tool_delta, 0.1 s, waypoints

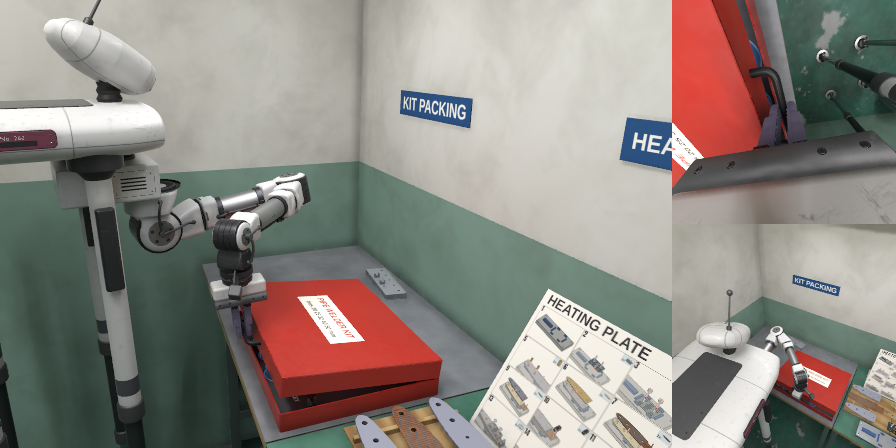R -197 571 1017, 6 100 2, -93 6 -36, 10. Base. Camera 676, 0 30 95, 100 -1 0

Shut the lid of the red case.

R501510541496500501498 B500500500
